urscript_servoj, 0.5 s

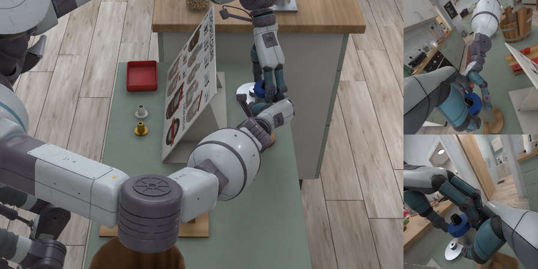R joints -46 142 64 100 125 -1 39, 800 80 898, -17 86 -49, 98 20 1, 41, tips 24 26 153, 30 87 154, 6 88 154. L joints 133 43 -91 92 111 -60 -28, 796 84 960, 2 0 -100, -29 96 -1, 65, tips 22 -15 153, 30 -100 155, 6 -100 155. Torso joints 293. Base. Camera 535 -1176 2013, 5 72 -70, 100 -7 0
servoj([-0.8019, 2.4745, 1.1228, 1.7497, 2.1813, -0.0257, 0.6770]) # right
rq_move(167) # right
set_thumb([0.024, 0.026, 0.153]) # right
set_index([0.030, 0.087, 0.154]) # right
set_middle([0.006, 0.088, 0.154]) # right
servoj([2.3164, 0.7516, -1.5816, 1.6099, 1.9414, -1.0455, -0.4856]) # left
rq_move(116) # left
set_thumb([0.022, -0.015, 0.153]) # left
set_index([0.030, -0.100, 0.155]) # left
set_middle([0.006, -0.100, 0.155]) # left
set_torso([0.293])
set_base([0.000, 0.000, 0.0000])

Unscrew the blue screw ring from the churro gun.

servoj([-0.8115, 2.4778, 1.1240, 1.7438, 2.1825, -0.0351, 0.6771]) # right
rq_move(198) # right
set_thumb([0.027, 0.076, 0.133]) # right
set_index([0.029, 0.054, 0.142]) # right
set_middle([0.007, 0.070, 0.148]) # right
servoj([2.2406, 0.5227, -1.4775, 1.2240, 2.2217, -1.6476, -1.4805]) # left
set_thumb([0.021, -0.016, 0.153]) # left
set_middle([0.006, -0.101, 0.155]) # left
set_base([0.000, 0.000, 0.0001])
